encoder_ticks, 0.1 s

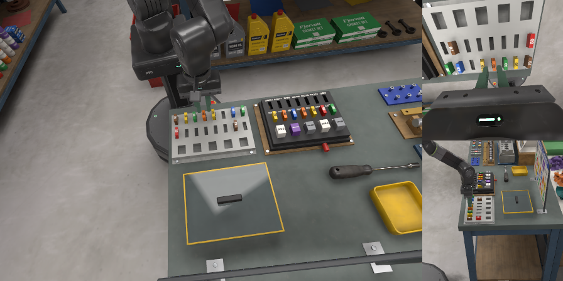R joints -22 36 98 0 46 29, 491 105 66, 0 0 -100, -12 -99 0, 19. Torso joints 471. Base. Camera 926 81 588, -52 3 -86, 21 97 -9
1797,2458,3159,2050,2574,2377,19,471,0,0,2048

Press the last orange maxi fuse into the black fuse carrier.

1800,2469,3166,2047,2557,2377,19,471,0,0,2048
